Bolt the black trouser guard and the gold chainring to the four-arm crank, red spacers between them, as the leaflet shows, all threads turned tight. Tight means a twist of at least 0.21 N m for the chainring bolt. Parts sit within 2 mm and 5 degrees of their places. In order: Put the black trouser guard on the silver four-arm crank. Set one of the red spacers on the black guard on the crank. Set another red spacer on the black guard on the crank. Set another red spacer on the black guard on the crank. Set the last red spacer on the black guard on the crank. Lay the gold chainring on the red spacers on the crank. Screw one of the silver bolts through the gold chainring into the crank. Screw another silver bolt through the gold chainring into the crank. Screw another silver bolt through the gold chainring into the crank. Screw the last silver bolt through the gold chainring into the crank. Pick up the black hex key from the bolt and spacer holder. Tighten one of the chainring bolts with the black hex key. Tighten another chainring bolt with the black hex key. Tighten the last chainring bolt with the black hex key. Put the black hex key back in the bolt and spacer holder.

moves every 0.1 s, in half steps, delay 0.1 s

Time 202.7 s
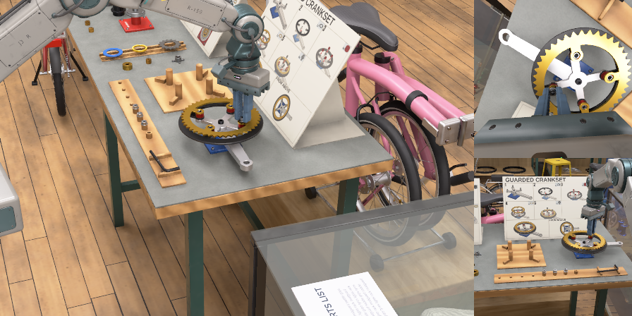C533 R507727642500600500429500571012e428639616

R500502500500624500500
R500502500500624500500
R500502500500624500500
R500502500500624500500
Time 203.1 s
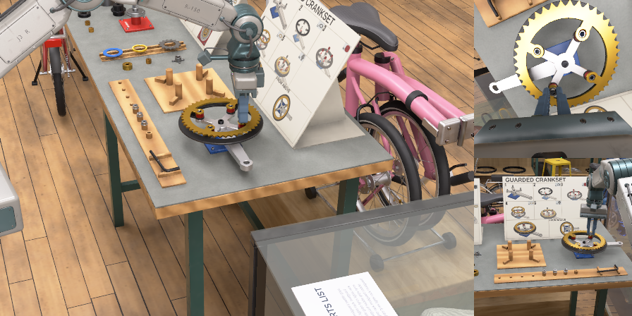C533 R507727642500600500500500600012e427640620

R500502500500624500500
R500502500499624498500
R500500500499624498500
R500500500500626500500
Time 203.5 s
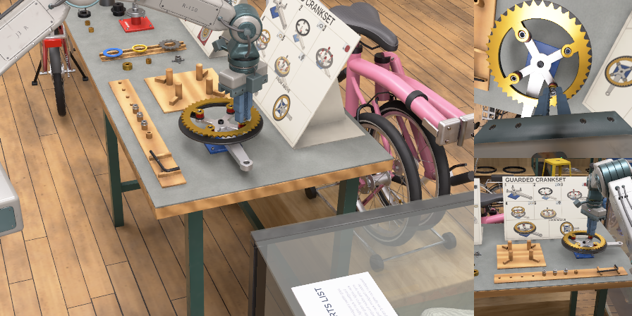C533 R507727642500600500584500554012e425642628

R500500500502626499500
R500500500502624499500
R500500500500624500500e490518534
R500500500500624500500
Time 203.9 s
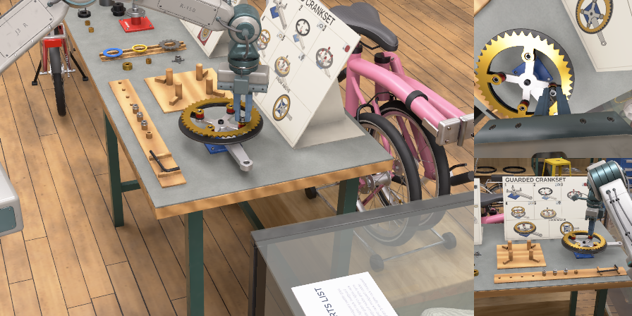C533 R507727642500600501594501467012e423645633

R500500500499624498500
R500500500499616498500
R500500500500574500500
R500500500500528500500
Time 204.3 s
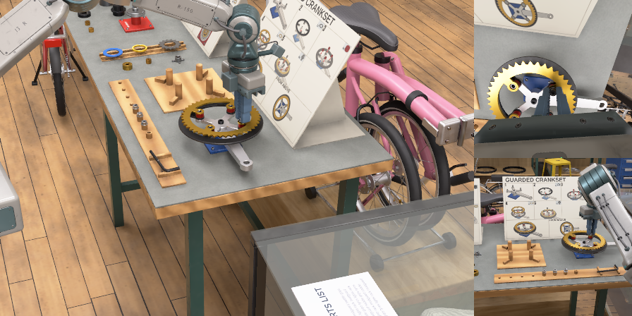C533 R507727642500600500546500411012e422648638

hold
hold
R500500500500500500510
hold
hold
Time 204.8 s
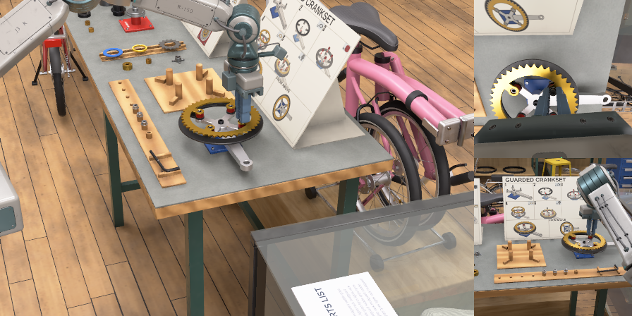C533 R507727642500600500544500410022e422648638

hold
R500500500500492500500
R500500500500450500500
R500498500498406501500
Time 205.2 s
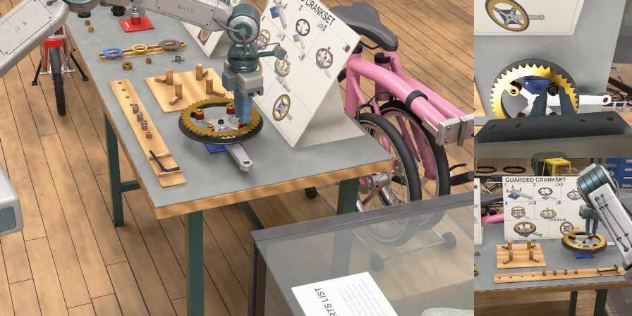C533 R507728642500600500549500413022e422647637

R499498498498382501500
R500498500500376500500
R500500500500376500500
R500498500500376500500
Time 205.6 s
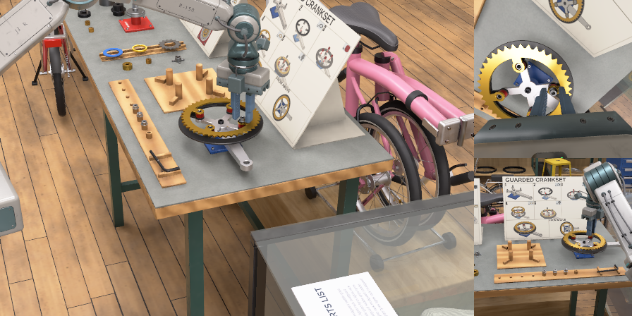C533 R507727642500600500598500479022e423644632

R500500500498374501500
R499500498498374501500
R500500500501376502500
R500498500501376502500
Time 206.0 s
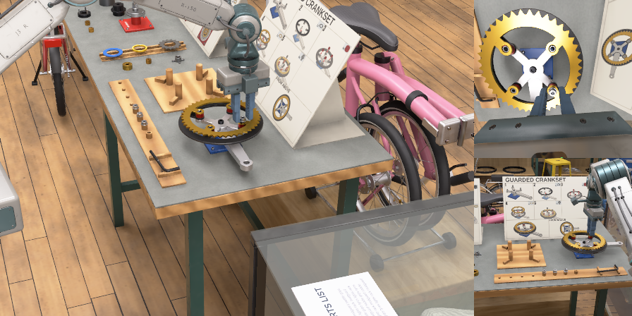C533 R507727642500600500577500563022e425641626

R500498500500376500500
R500498500500376500500
R499500498500376500500
R499500498498376501500e509498479
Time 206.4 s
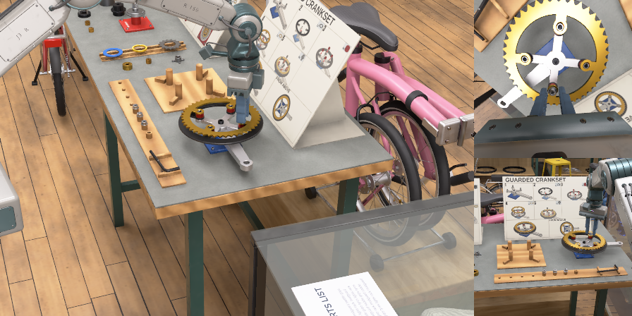C533 R507727642500600500499500600022e427640620

R500500500498376501500
R499500503500376500500
R500500500500376500500
R499498498500376500500
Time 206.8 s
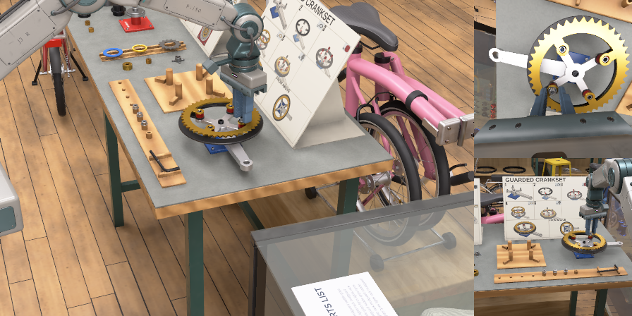C533 R507727642500600500421500562022e429639614

R500498500500376500500
R500500500500376500500
R500500500498376501500
R500500500498376501500
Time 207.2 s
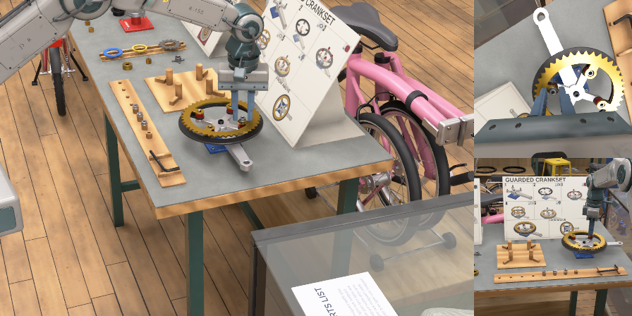C533 R507727642500600500403500477022e431639608

R500500500500376500500
R500500500501376502500
R500500500501376502500
R500500500500376500500
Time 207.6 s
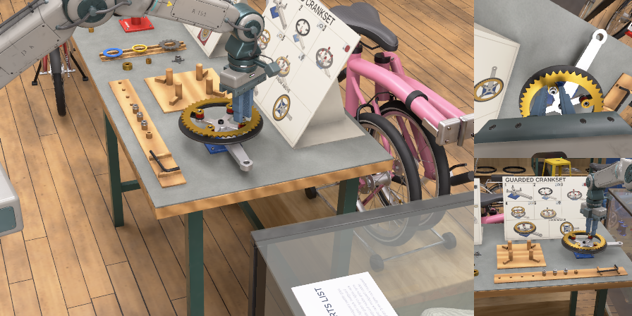C533 R507726642500600500457500410022e434641603

R500498500502376499500
R500498500500384500500
R500500500500424500500
hold
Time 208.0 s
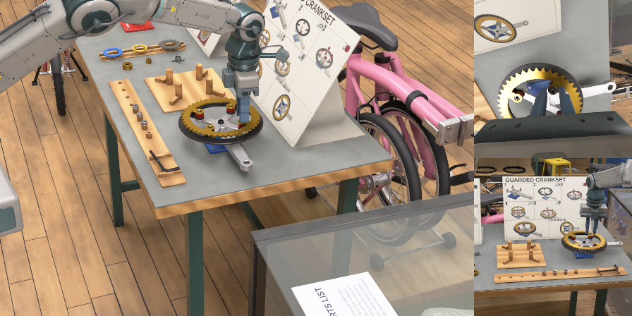C533 R507726642500600500539500408022e435643598

hold
hold
R500500500500500500478
R500500500
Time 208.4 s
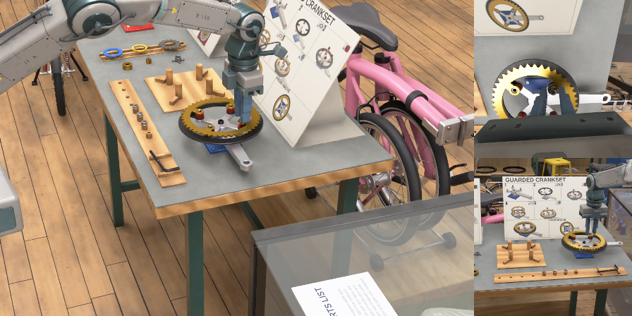C533 R507726642500600500544500410022e435643598

hold
hold
R500500500500508500500
R500500500500550500500
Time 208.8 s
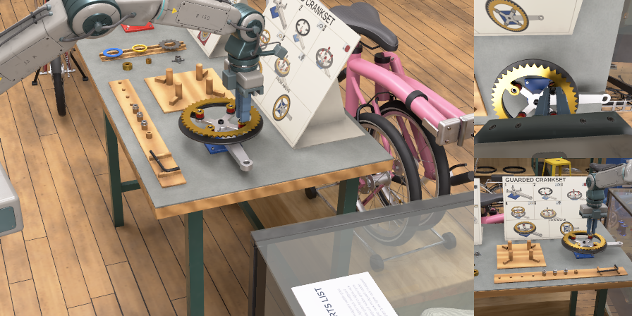C533 R507726642500600500544500410011e435642598

R500500500500596500500
R500500500500620500500
R500500500500624500500
R500500500500624500500
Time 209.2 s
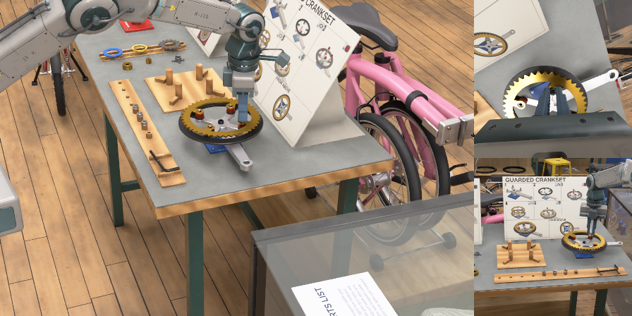C533 R507726642500600500478500403011e433641602

R500500500500624500500
R500500500500624500500
R500500500500624500500
R500500500500624500500
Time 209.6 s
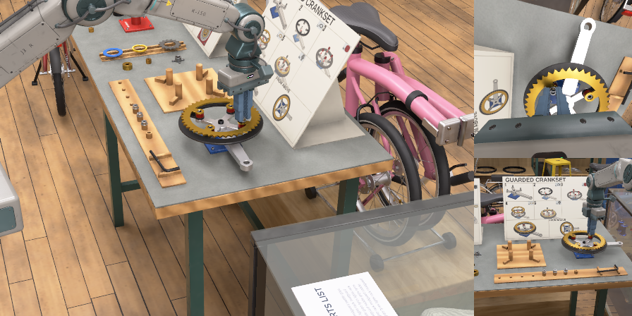C533 R507726642500600501410500456011e431639608

R500500500498624501500
R500500500498624501500e487500538
R500500500500624500500
R500500500500624500500
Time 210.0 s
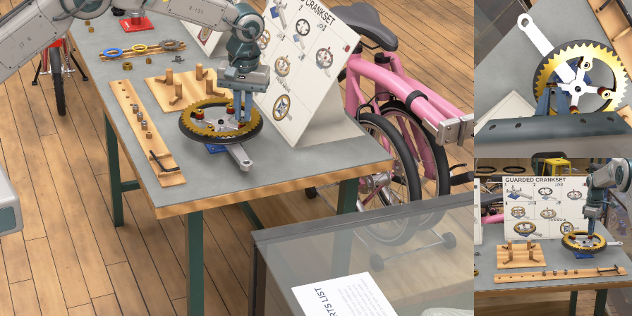C533 R507727642500600500410500543011e429639615

R500500500500624500500
R500500500500624500500
R500500500499624498500
R500500500500626500500
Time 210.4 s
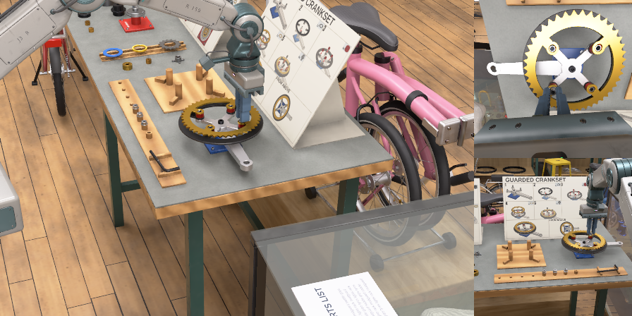C533 R507727642500600500477500597011e427640620

R500500500500626500500
R500500500500624500500
R502500499500624500500
R502500499500624500500
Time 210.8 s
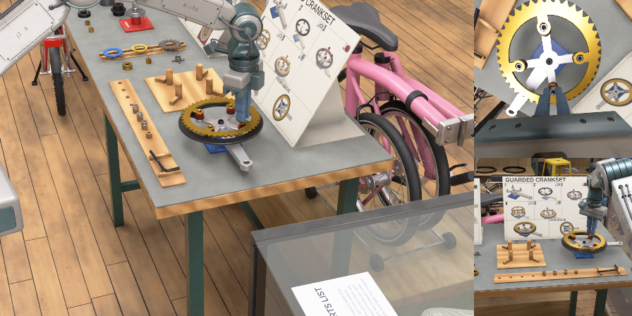C533 R507727642500600500562500578011e425641626

R502500499499624498500
R502500499499624498500
R502500499499624498500
R500500500499624498500
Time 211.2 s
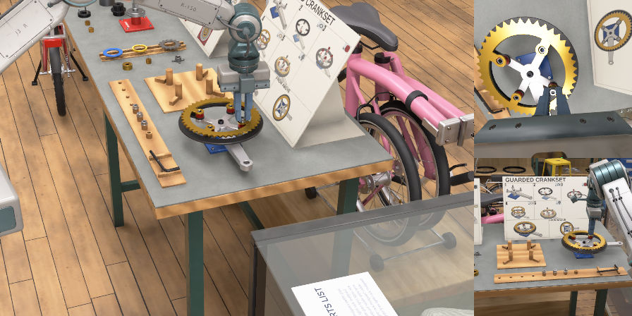C533 R507727642500600500600500500011e424644632

R500500500499624498500
R500500500501624497500e491518532
R500500500502616499500
R500500500500576500500
